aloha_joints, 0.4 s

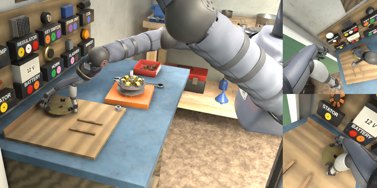R joints 86 8 -93 59 65 -51 60, 712 49 32, 0 25 -97, 100 9 2, 95, tips -1 14 125, 21 126 110, 4 121 122, -14 121 116, -30 123 86. L joints 125 20 -75 65 -100 104 -132, 580 119 443, 0 0 -100, -100 -9 0, 96, tips 15 12 123, 21 -106 124, 4 -106 125, -13 -107 122, -28 -104 102. Torso joints 603. Base. Camera 331 877 570, 12 -88 -46, -98 -17 6
[2.185, 0.355, -1.315, 1.137, -1.738, 1.818, -2.312, 1.00, 0.015, 0.012, 0.123, 0.021, -0.106, 0.124, 0.004, -0.106, 0.125, -0.013, -0.107, 0.122, -0.028, -0.104, 0.102, 1.504, 0.138, -1.615, 1.026, 1.130, -0.888, 1.045, 0.99, -0.001, 0.014, 0.125, 0.021, 0.126, 0.110, 0.004, 0.121, 0.122, -0.014, 0.121, 0.116, -0.030, 0.123, 0.086, 0.603, 0.000, 0.000, 0.000]

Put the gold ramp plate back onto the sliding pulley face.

[2.185, 0.355, -1.315, 1.139, -1.738, 1.818, -2.311, 1.00, 0.015, 0.012, 0.123, 0.021, -0.106, 0.124, 0.004, -0.106, 0.125, -0.013, -0.107, 0.122, -0.028, -0.104, 0.102, 1.508, 0.140, -1.614, 1.033, 1.128, -0.893, 1.050, 0.83, -0.001, 0.039, 0.123, 0.021, 0.127, 0.110, 0.004, 0.108, 0.126, -0.012, 0.106, 0.122, -0.030, 0.122, 0.087, 0.603, 0.000, 0.000, 0.000]
